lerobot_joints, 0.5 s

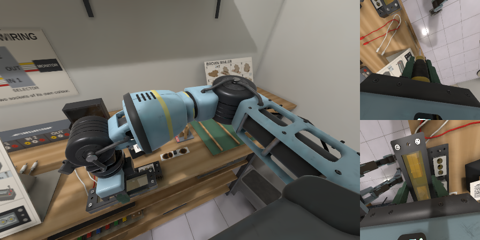R joints 123 3 -94 100 -84 85 6, 391 68 94, -1 0 -100, 100 0 -1, 56. L joints 156 71 -98 127 118 -105 114, 348 319 260, 1 0 -100, -82 57 -1, 29. Torso joints 407. Base. Head -21 39. Camera 193 -31 473, 72 -28 -63, -36 -93 0
{"right_j1.pos": 122.7, "right_j2.pos": 3.3, "right_j3.pos": -93.6, "right_j4.pos": 99.8, "right_j5.pos": -84.0, "right_j6.pos": 85.4, "right_j7.pos": 6.0, "right_grip.pos": 51, "left_j1.pos": 155.6, "left_j2.pos": 70.7, "left_j3.pos": -97.5, "left_j4.pos": 126.6, "left_j5.pos": 118.1, "left_j6.pos": -105.1, "left_j7.pos": 113.8, "left_grip.pos": 26, "t1.pos": 406.8, "forward.pos": 0.0, "left.pos": 0.0, "turn_left.pos": 0.0, "pan.pos": -21.1, "tilt.pos": 39.2}

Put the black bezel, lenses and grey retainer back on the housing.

{"right_j1.pos": 121.5, "right_j2.pos": 6.2, "right_j3.pos": -94.2, "right_j4.pos": 93.4, "right_j5.pos": -84.8, "right_j6.pos": 85.8, "right_j7.pos": -3.2, "right_grip.pos": 42, "left_j1.pos": 155.6, "left_j2.pos": 70.7, "left_j3.pos": -97.5, "left_j4.pos": 126.6, "left_j5.pos": 118.1, "left_j6.pos": -105.1, "left_j7.pos": 113.8, "left_grip.pos": 0, "t1.pos": 406.9, "forward.pos": 0.0, "left.pos": -0.1, "turn_left.pos": 0.0, "pan.pos": -21.1, "tilt.pos": 39.2}
